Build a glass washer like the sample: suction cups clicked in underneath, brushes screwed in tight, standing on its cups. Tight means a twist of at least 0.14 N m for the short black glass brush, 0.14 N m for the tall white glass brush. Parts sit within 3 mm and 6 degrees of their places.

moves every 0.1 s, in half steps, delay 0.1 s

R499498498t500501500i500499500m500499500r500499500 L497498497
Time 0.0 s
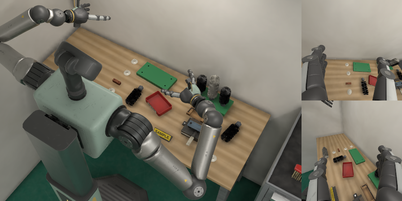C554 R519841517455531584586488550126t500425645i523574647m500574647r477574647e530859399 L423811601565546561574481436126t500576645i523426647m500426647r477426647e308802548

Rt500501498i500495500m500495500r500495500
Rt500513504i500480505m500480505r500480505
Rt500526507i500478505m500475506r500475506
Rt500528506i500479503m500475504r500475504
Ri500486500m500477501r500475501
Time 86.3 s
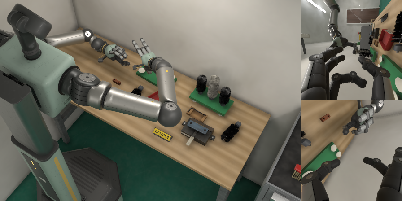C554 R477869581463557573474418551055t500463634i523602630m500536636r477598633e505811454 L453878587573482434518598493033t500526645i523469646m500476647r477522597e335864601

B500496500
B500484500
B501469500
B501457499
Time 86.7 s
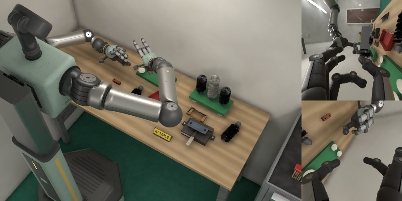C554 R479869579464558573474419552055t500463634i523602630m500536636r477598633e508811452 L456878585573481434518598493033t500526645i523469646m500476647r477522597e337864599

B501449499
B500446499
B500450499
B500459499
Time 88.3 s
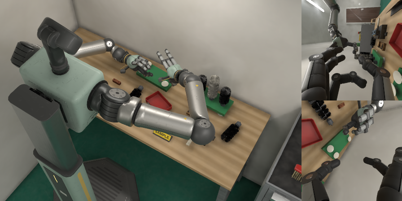C554 R508869561464558573474418552055t500463634i523602630m500536636r477598633e536811433 L484878567572482434518598493033t500526645i523469646m500476647r477522597e366864582

R495532525498468478500 L467488491t500504500i500502500m500495500r500457548
R491544539498450466500 L450484490t500508500i500498500m500492500r500446546
R487548547498438457500 L437482490t500510500i500492500m500490500r500450529
R487546547497430453500 L432480486t500512500i500489500m500489500r500467508
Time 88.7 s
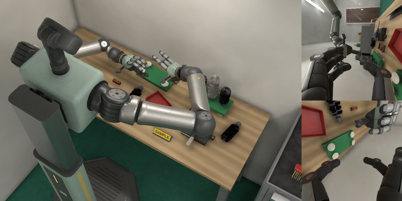C554 R507877567456566561446426541055t500463634i523602630m500536636r477598633e538814445 L477876565573482434518598493043t500531645i523470646m500470647r477483643e359866580

R488540541494428453500e500482641 L433478485t500512500i500488500m500488500r500481501
R488538539496426451500 L432478484t500513500i500488500m500488500r500485500
R488536539497426453500 L435480484t500513500i500488500m500488500r500487500
R488536536496426454500 L449484488t500513500i500488500m500488500r500488500
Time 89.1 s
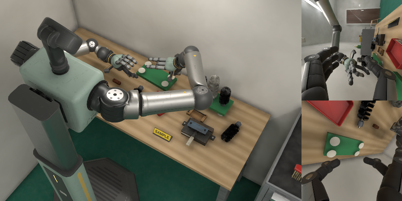C554 R504887576456583535412453502055t500463634i523602630m500536636r477598633e538812474 L462872562573483434517598493070t500544645i523456647m500457647r477457647e343868577

R488536536494424453500 L467490491t500513500i500489500m500488500r500488500
R488538533494426453500 L485494497t500513500i500489500m500488500r500489500
R489540530493426454500 Lt500512500i500489500m500489500r500488500
R489542527493428454500e424474609 Lt500512500i500488500m500489500r500489500
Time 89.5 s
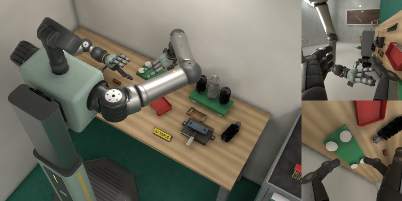C554 R502896583475596511414483452055t500463634i523602630m500536636r477598633e528805502 L456870561573482434518598493099t500559646i523442647m500442647r477442647e335868575

R488542526491434455500 Lt500511500i500488500m500489500r500489500
R491542518493458470500 Lt500509501i500489500m500489500r500489500
R495540509498480486500 Lt500508500
R498524501 Lt500505499
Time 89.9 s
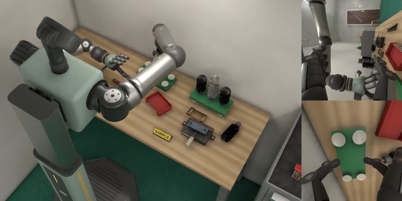C554 R501906588499600500438499422055t500463634i523602630m500536636r477598633e513802521 L456870561573482434518598493126t500571646i523427647m500427647r477427647e336867575

Lt500503499
R500498497500500500500 Lr500501500
hold
hold
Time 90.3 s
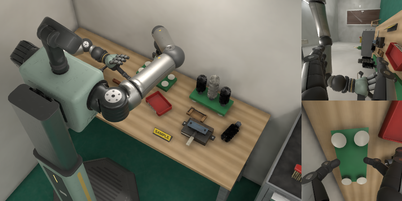C554 R501908588500600500439500421055t500463634i523602630m500536636r477598633e512804522 L456870561573482434518598493126t500575645i523426647m500426647r477426647e336867575

hold
hold
R502498496 L502498496
R502498496 L503500495
R502498496
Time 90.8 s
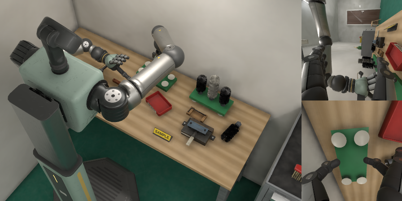C554 R501908588500600500439500421055t500463634i523602630m500536636r477598633e512804522 L456870561573482434518598493126t500576645i523426647m500426647r477426647e336867575

hold
hold
Rt500500501r500502498
Rt500496504i500498502m500504503r500499500
Rt500485510i500490508m500514509r500493505
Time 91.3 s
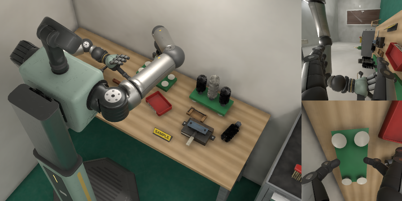C554 R501908588500600500439500421056t500462634i523602630m500536636r477597634e512804522 L457870561573482434518598493126t500576645i523426647m500426647r477426647e336868575

Rt500476512i500480514m500523511r500485509
Rt500469508i500478514m500528508r500486508
Rt500478503i500481510m500524502r500491504
Rt500485499r500498500
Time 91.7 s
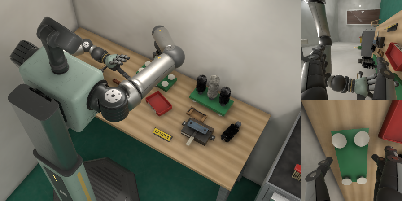C554 R501908588500600500439500421112t500435647i523583643m500564648r477578646e512804522 L457870561573482434518598493126t500576645i523426647m500426647r477426647e336868575

Rr500502498
Rr500504497
Rt500500499i500498500m500499500r500499498
R499510498t500504500i500495500m500495500r500496498
